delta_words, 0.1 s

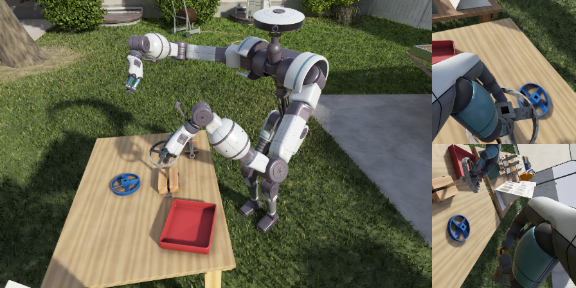R -434 544 1173, -50 82 -28, 38 -9 -92, 5, tips 24 39 133, 28 72 136, 9 56 78. L -227 697 899, -57 69 44, 25 -36 90, 15, tips 20 -33 153, 23 -80 155, 9 -56 79. Base. Camera 1786, 0 59 81, 100 -1 0

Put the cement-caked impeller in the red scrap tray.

R right 0 close 5t502509496i501492495m500500500 L right 1 away 3 tipnear 4 tipleft 1 close 15t505486497i502514496m500500500 B500500500
